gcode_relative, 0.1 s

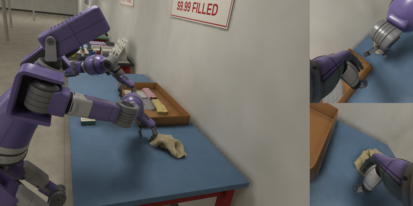R 562 77 16, -4 2 -100, 87 -50 -5, 48, tips 15 16 124, 21 79 125, 4 79 125, -13 78 122. L 475 247 172, 0 0 -100, -94 34 0, 35, tips 15 -22 124, 21 -72 125, 4 -72 126, -12 -73 122. Base. Camera 144 -1038 694, 34 86 -37, 94 -32 12

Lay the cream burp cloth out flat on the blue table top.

T1 G91 G1 X-5.7 Y-0.2 Z-0.1 A0.0 B0.0 C0.0 S47.7
T2 G91 G1 X0.0 Y0.0 Z0.0 A0.0 B0.0 C0.0 S35.3
